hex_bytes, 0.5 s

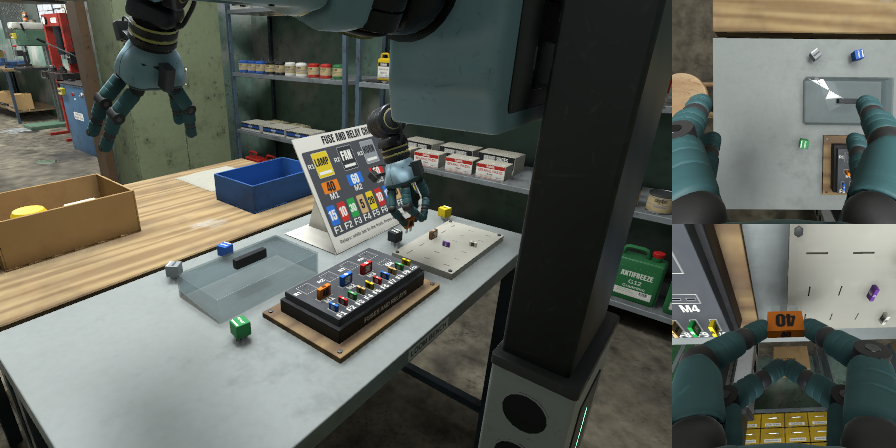R 176 366 914, 31 92 -23, 66 -3 75, 22, tips 19 -17 129, 19 20 131, -19 5 126, -19 -5 126. L -285 124 665, -34 89 30, 67 0 74, 112, tips 19 66 131, 19 -66 131, -19 -66 131, -19 66 131. Base. Camera 491, 0 38 92, 100 0 0

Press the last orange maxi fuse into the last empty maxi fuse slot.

7CF3AE85B7D980A80FF058007F380D8008008008008008008008008007FF7F6803800800800000800800800800800800800800800800800800800800800
